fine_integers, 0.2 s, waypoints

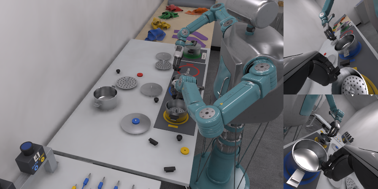R 327 -294 985, 7 16 -98, 36 91 17, 13, tips 15 31 124, 22 59 125, 4 60 125. L 355 4 983, 5 -16 -99, -27 95 -17, 14, tips 15 -33 124, 21 -62 125, 4 -62 124. Base. Camera 511 1084 1796, 3 -80 -60, -100 -3 0
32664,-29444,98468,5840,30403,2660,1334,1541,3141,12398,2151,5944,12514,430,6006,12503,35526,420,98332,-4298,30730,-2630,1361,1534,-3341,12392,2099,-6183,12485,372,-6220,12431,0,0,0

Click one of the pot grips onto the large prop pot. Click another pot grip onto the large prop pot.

29687,-30627,98483,4988,30595,2702,51,1644,4422,12006,2038,5054,12240,384,5558,12292,34078,-3310,98067,-1729,31122,-2816,57,1632,-4475,12010,2019,-5451,12236,390,-5861,12284,4,12,0
